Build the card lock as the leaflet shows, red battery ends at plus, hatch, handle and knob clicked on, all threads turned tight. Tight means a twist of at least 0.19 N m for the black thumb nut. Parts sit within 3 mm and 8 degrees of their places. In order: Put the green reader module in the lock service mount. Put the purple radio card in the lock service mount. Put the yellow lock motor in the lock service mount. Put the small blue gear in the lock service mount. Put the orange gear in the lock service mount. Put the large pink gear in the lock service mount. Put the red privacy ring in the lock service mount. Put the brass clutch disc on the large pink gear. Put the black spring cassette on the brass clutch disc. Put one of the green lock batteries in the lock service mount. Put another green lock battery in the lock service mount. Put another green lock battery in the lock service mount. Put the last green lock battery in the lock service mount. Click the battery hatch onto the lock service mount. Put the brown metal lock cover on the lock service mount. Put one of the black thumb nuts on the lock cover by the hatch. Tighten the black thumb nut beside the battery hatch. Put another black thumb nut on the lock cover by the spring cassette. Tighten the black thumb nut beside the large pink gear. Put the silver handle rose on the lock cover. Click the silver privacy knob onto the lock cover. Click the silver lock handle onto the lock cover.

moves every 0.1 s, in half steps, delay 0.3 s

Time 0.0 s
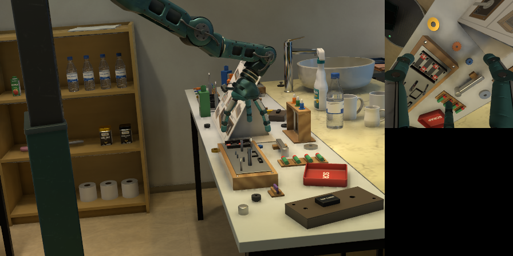C515 R545612666500600500595500530147t500416653i573542653m427542653e506529646

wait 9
R503500500502502499500
R522500503504512489500t500506500i495497500m505497500
R542498506510526480500t500512500i490494500m510494500
R550490500513544477500t500511500i490494500m510494500
R546484490514556482500t500509500i491495500m509495500
R538476484513562487500t500506500i491495500m509495500
R531472478512564493500t500505500i491495500m509495500
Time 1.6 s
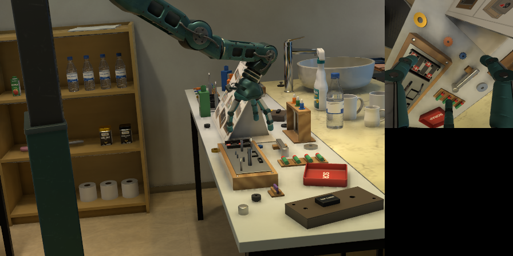C515 R550612667509600504598490518133t500425653i565538653m435538653e505532644

R521468474513564497500t500505500i491495500m509495500
R514466472513564500500t500507500i491495500m509495500
R504466469512564506500t500508500i490494500m510494500
R500464467510560510500t500508500i490494500m510494500
R495470471507548510500t500508499i490494498m510494498
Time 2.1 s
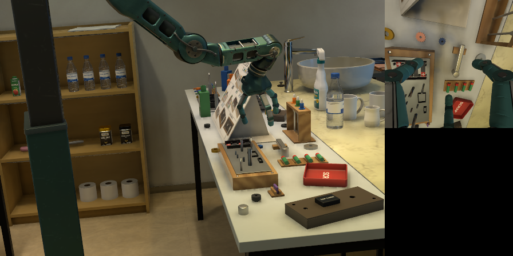C515 R559605662520598506591484462106t500435653i552530653m448530653e501540635

R496478478505536506500t500508500i490494493m510494493
R495488486504522505500t500508500i490494488m510494488
R498492491502512503500t500510498i490494486m510494486
R499496496501506502500t500512492i496498493m504498493
Rt500512489i498499495m502499495
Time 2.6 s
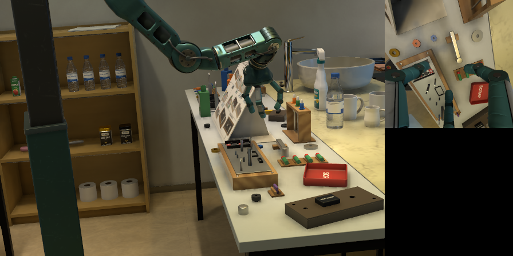C515 R558597655516599505567493426072t500448653i535520648m465520648e497546628

Rt500511487
Rt500512495i491495495m509495495
Rt500499501i499500500m501500500
Rt500499498 B500500498
Rt500498497 B500500494
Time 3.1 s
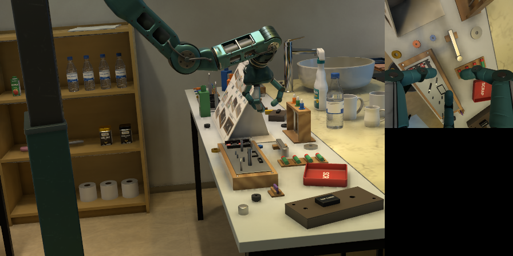C515 R558596655515599505564494424048t500467639i528516636m472516636e496546626

Rt500501496 B500500488
B500500483
B500500477
R500500497 B500500473
B500500468
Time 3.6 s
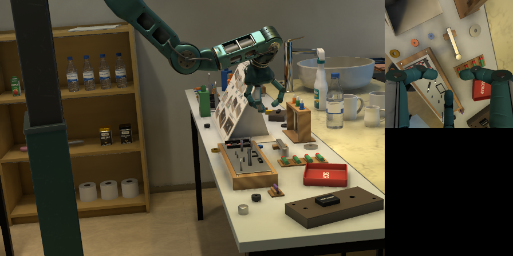C515 R559596652516599505563494422046t500468637i527516637m473516637e496546625

B500500463
B500500458
B500500454
B500500450
B500500445
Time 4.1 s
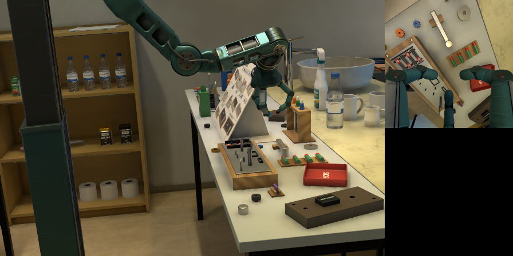C515 R563596636516599503554494416046t500468636i527516637m473516637e497546618

B500500441
B500500437
R499500498 B500500434
B500500430
B500500427
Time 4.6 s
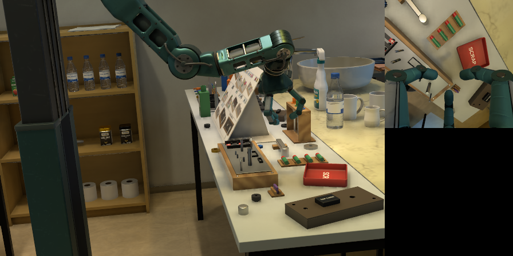C515 R565597609516599500537494407046t500468636i527516637m473516637e497546604

B500500424
B500500421
B500500418
B500500415
R499500498 B500500414
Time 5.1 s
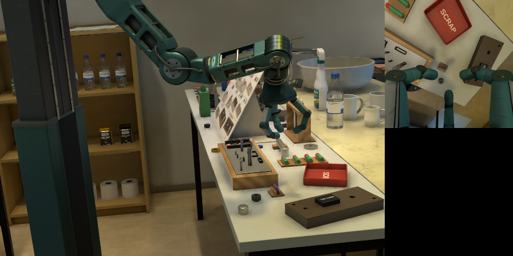C515 R560597573516599496512494401046t500468636i527516637m473516637e493546585

B500500412
B500500411
R500498500 B500500409
B500500409
B500500407
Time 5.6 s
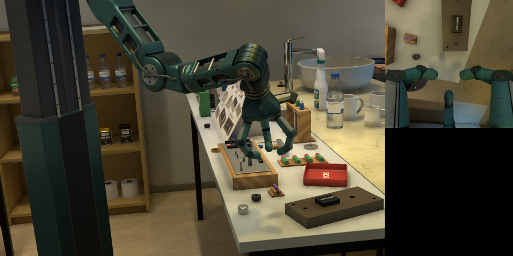C515 R542597533514599491482494402046t500468636i527516637m473516637e482546565

R500500500 B500500407
B500500407
B500500408
B500500408
B500500408
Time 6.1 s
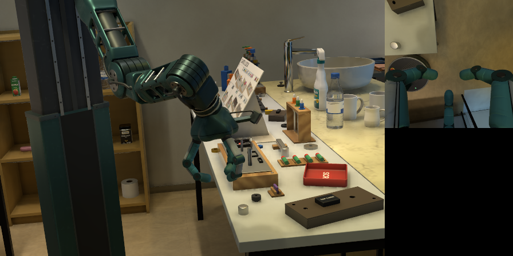C515 R510596498510599487451494413046t500468636i527516637m473516637e465546548

B500500410
B500500411
B500500413
B500500415
B500500417
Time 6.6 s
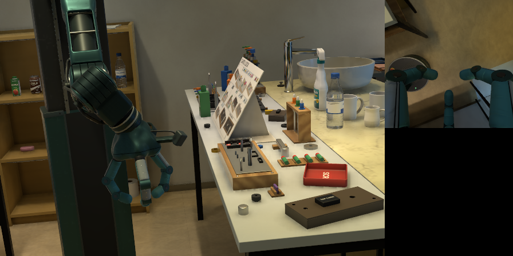C515 R470596476506599485426494433046t500468636i527516637m473516637e443546538

B500500420
B500500423
B500500426
B500500429
B500500432
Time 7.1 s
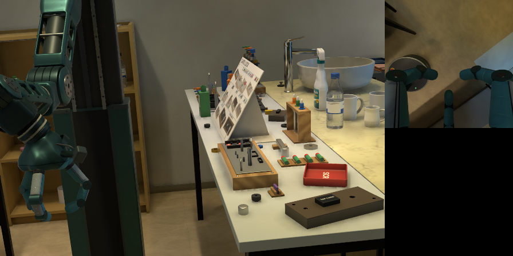C515 R428596468501599484409494458046t500468636i527516637m473516637e420546535

B500500436
R503500500 B500500440
B500500444
B500500448
B500500453
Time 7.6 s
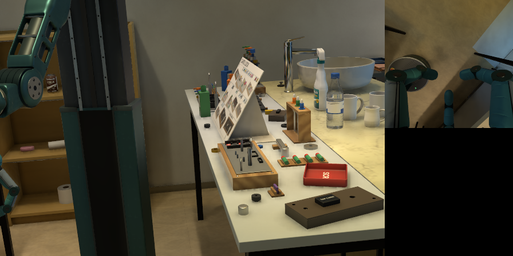C515 R394596471497599484402494481046t500468636i527516637m473516637e401546538

B500500458
B500500462
B500500466
B500500471
R502500499 B500500477
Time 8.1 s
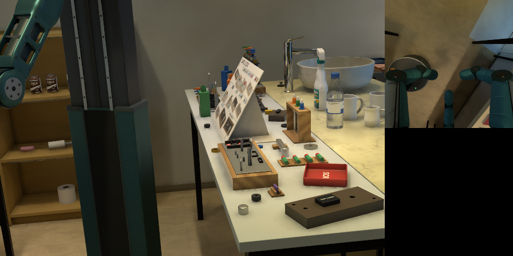C515 R370597478494599485400494498046t500468636i527516637m473516637e389546543

B500500482
B500500487
R502500499 B500500492
hold
B496500501
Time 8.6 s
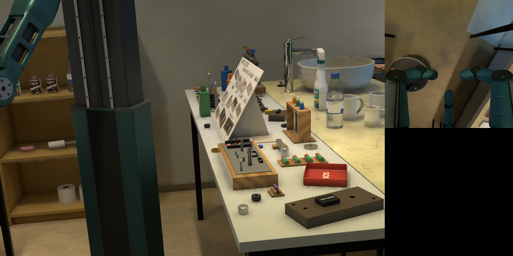C515 R359597483493599485400494507046t500468636i527516637m473516637e382546547

B490500505
B482500509
B475500513
B468500515
B462499519
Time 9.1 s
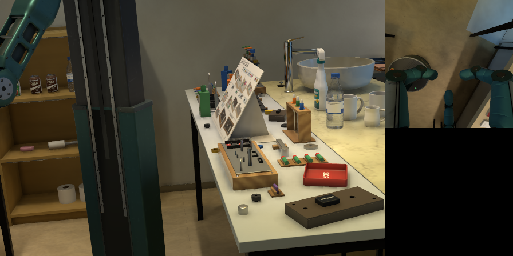C515 R359597485493599486400494508046t500468636i527516637m473516637e383546548

B456499522
R503498500 B450499524
B444499524
B439498528
B435498530
